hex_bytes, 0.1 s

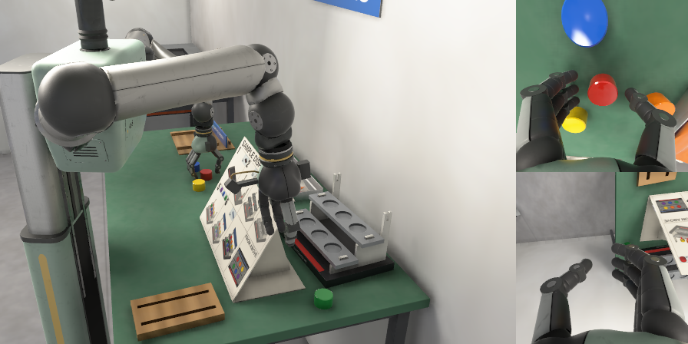R 54 485 773, 13 99 4, -28 0 96, 29, tips 0 -24 145, 23 23 147, 0 22 147, -23 22 147. L -188 768 1629, 0 100 0, 93 0 37, 71, tips 0 45 145, 23 -43 146, 0 -44 147, -23 -43 147. Base. Camera 1617, 0 43 90, 100 -1 0

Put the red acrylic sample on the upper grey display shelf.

800800800800800800C5580080080080080080080080080080080080080080080080080080089D8007D280080082E80080082880080082E800800800800
